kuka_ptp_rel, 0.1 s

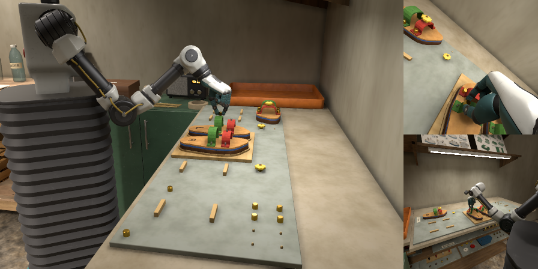R joints 30 0 102 -18 -96 23, 539 -281 107, 0 0 -100, 87 -50 0, 1, tips 16 35 124, 16 58 126, 6 45 63, -10 43 56, -22 41 51. Torso joints 349. Base. Camera 85 -1373 429, 31 89 -33, 94 -33 -1

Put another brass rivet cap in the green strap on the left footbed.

GRIP(0.0)
